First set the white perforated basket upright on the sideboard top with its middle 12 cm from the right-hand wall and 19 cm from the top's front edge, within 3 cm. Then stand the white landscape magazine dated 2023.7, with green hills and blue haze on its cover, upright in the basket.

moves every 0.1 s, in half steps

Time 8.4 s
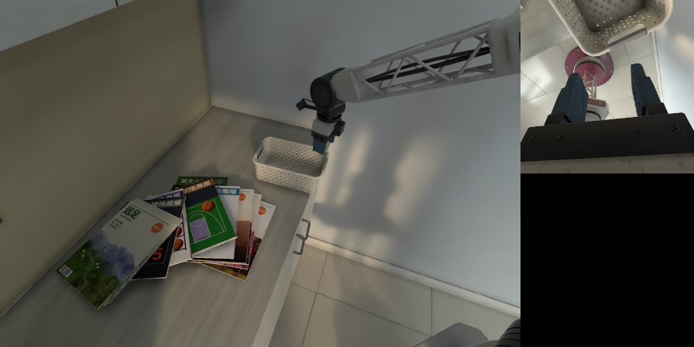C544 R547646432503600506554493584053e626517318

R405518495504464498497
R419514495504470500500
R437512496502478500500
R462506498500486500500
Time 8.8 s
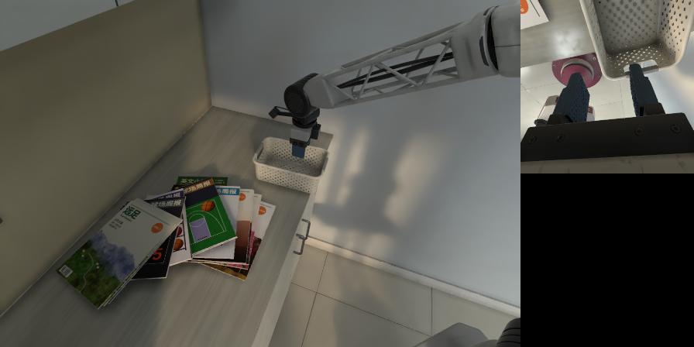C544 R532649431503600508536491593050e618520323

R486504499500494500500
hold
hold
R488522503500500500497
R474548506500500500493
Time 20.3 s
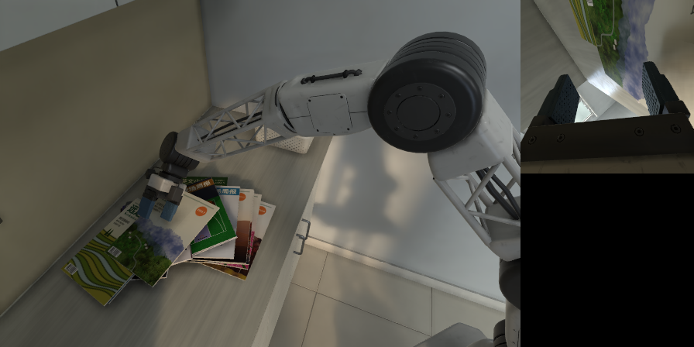C544 R427667378465563431543576548076e558550344

R561490571475504516500
R563494573473504517500
R561494571473504517500
R561496571473502517500
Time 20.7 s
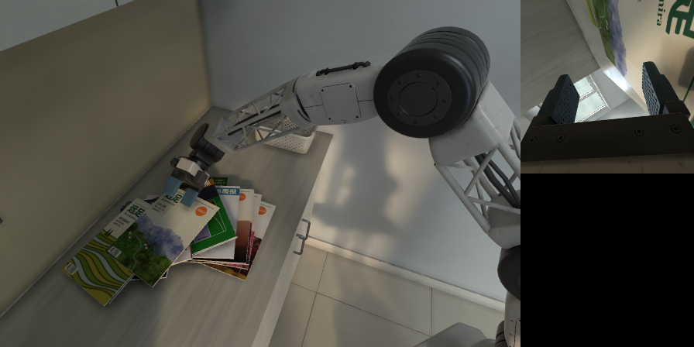C544 R441665394455543422533590530076e563552354

R561496569475502516500
R554498559477504514500
R538498545483502510500
R523498528490500505500
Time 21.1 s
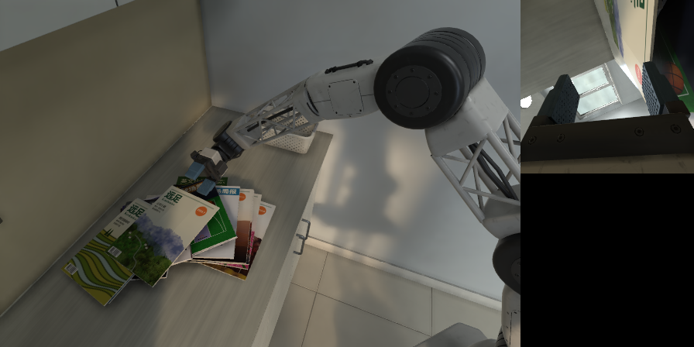C544 R452664407450525417524596514076e567555363

R509500511496500502500
R502500502
hold
hold
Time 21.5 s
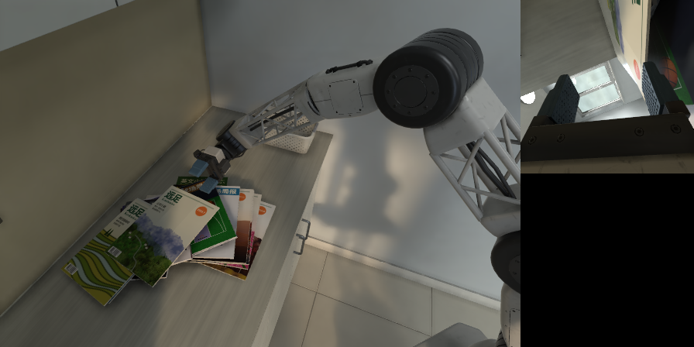C544 R454664408450523417523596513076e568556365

hold
hold
hold
R498500498
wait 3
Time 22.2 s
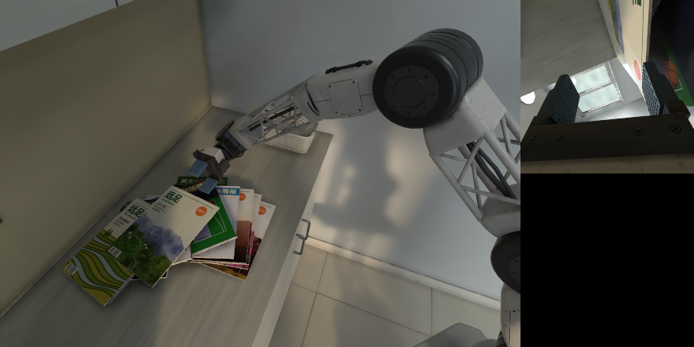C544 R453664408450523417523596513076e567556364

R502518498
R501534492500502502500
R492534479
R481520468
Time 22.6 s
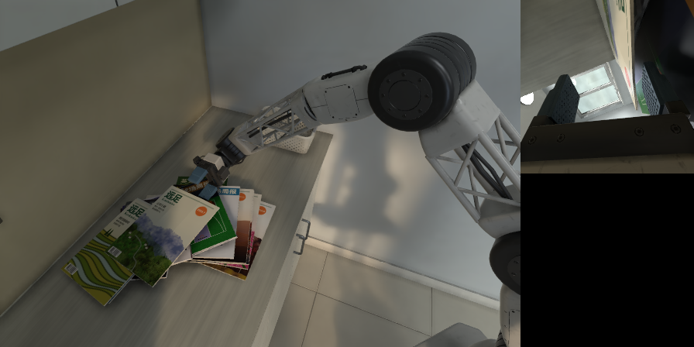C544 R453669406449523417522597513076e566557365

R474512460
R474508460
R476504462
R481504470
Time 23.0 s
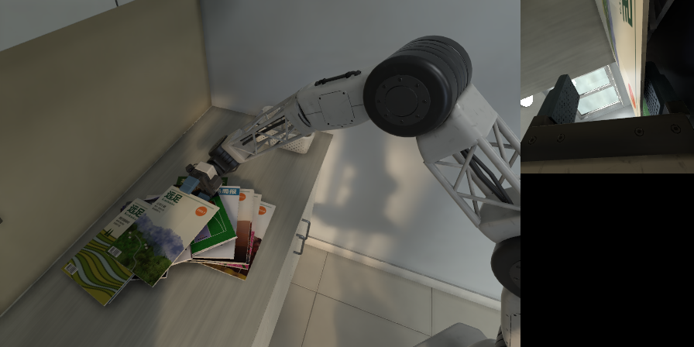C544 R447671397449523417522597513076e563558361

R488502483
hold
R500500500
R500500500500500500460
R500500500500500500460
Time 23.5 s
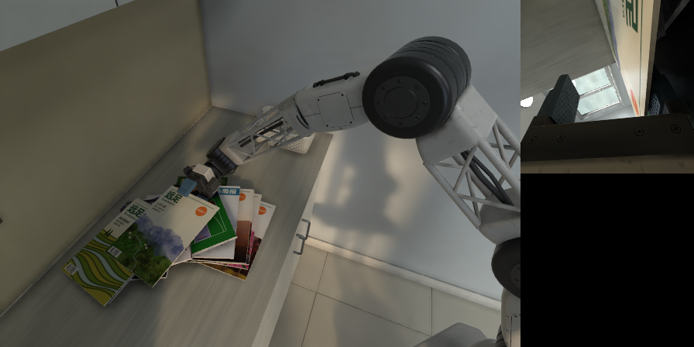C544 R446671395449523417522597513076e562558360

R500500500500500500460
hold
R500500500500500500460
R500500500500500500460
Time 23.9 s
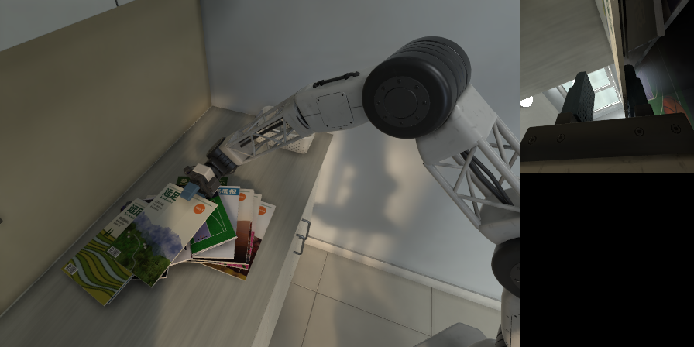C544 R446671395449523417522597513036e562558360

R500500500500500500463
hold
hold
hold
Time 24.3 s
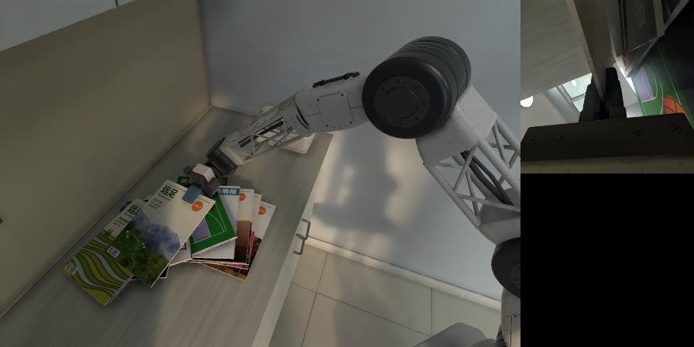C544 R446671395449523417522597513002e562558360

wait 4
R502500502
hold
hold
hold
R502476502
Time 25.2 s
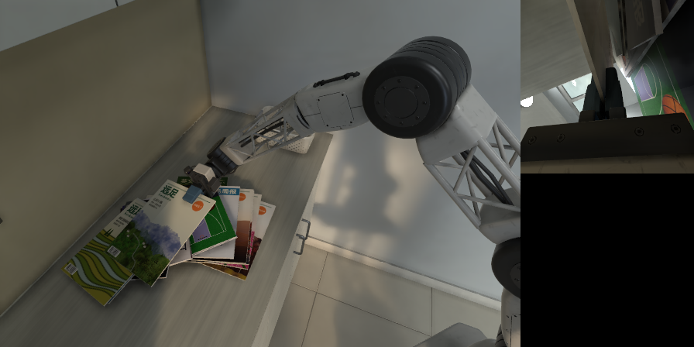C544 R446671396449523417522597513002e562558360

R505450508504500498500
R517432529508498497500
R533430549512498495500
R544430564516496495500
